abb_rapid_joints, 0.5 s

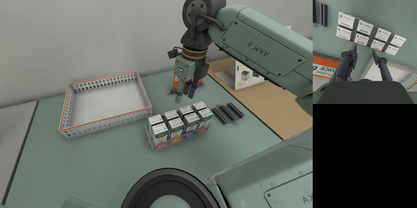R joints 64 108 -58 120 -57 106 10, 565 9 1016, -1 1 -100, -82 57 1, 43. Torso joints 595. Base. Head 15 48. Camera 232 20 1323, 65 17 -74, 26 -97 0
MoveAbsJ [64.4,108.2,-58.3,119.9,-56.8,105.9,10.1], vmax, fine, tool0;
g_MoveTo 43.1;
Set_torso [595.2];
Set_base [0.0,0.0,0.0];
Set_head [14.9,47.9];

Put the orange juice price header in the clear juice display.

MoveAbsJ [52.2,108.4,-69.4,96.4,-68.2,107.3,-39.5], vmax, fine, tool0;
g_MoveTo 35.8;
Set_base [-0.1,-0.2,0.0];
Set_head [14.9,47.8];
